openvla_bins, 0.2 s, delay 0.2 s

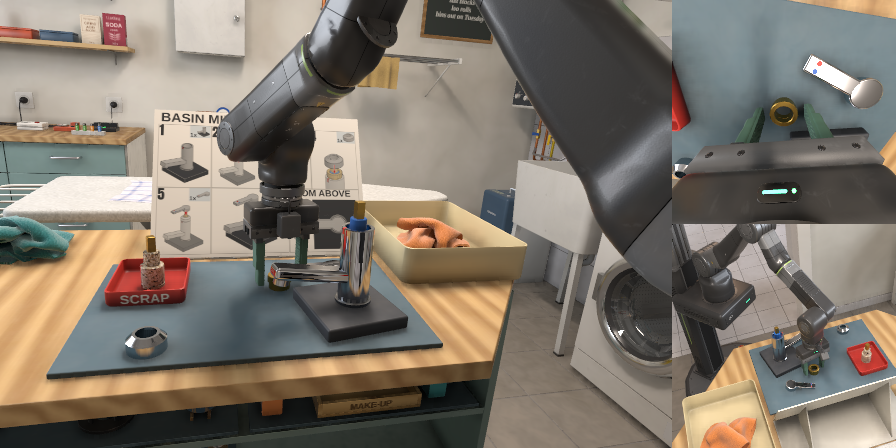R -92 83 736, -6 96 29, 90 -7 43, 57. Camera 330, 6 -95 -29

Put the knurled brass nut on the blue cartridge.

129 128 128 127 128 128 39
